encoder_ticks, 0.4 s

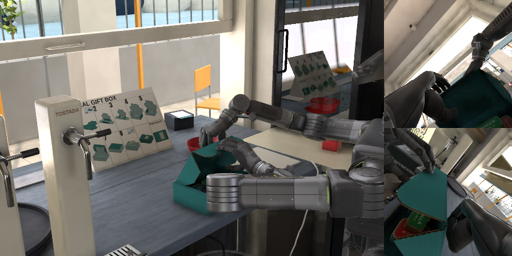R joints 77 32 -58 68 101 -65 -40, 603 -106 131, 11 25 -96, 37 89 28, 0, tips 21 44 80, 17 46 124, 6 43 74, -10 40 66, -22 39 60. L joints 87 24 -109 123 -29 -92 102, 490 -15 178, 91 -19 -37, -35 13 -93, 53, tips 15 -13 124, 21 -80 126, 4 -81 125, -12 -81 122, -28 -83 109. Torso joints 379. Base. Camera -116 1232 729, 48 -82 -31, -86 -50 -2
2920,2408,1391,2822,3200,1305,1597,0,21,44,80,17,46,124,6,43,74,-10,40,66,-22,39,60,3043,2321,808,3453,1722,1001,3211,53,15,-13,124,21,-80,126,4,-81,125,-12,-81,122,-28,-83,109,379,0,0,2048

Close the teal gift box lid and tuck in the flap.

2907,2426,1385,2867,3181,1332,1642,0,21,45,80,16,51,125,6,44,74,-10,40,66,-22,39,60,3052,2336,840,3527,1845,983,3172,51,15,-13,124,21,-78,126,4,-80,125,-12,-81,122,-27,-83,109,379,0,0,2048
